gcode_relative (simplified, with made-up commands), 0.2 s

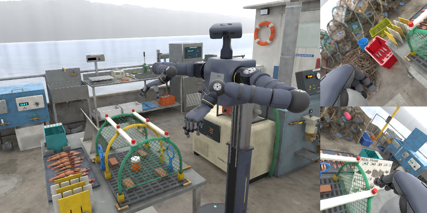R 452 -255 437, 20 -8 -98, 72 -66 20, 96, tips 15 -12 123, 21 104 125, 4 107 125, -12 106 121, -27 101 104. L 500 319 412, 0 -1 -100, -100 8 0, 18, tips 15 -23 124, 15 -71 126, 7 -43 74, -10 -41 66, -22 -39 60. Base. Camera 1036 1106 829, -42 -86 -29, -90 44 -3

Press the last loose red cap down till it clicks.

M2
